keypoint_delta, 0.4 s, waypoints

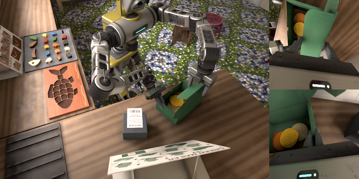R 154 803 557, 48 69 -54, -75 0 -66, 9. L 308 677 574, 0 100 0, 67 0 -74, 71. Base. Camera 867, 0 77 64, 100 0 0

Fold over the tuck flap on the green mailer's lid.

R499500499496500497508500507 L503511496468500537535500463 B500500500
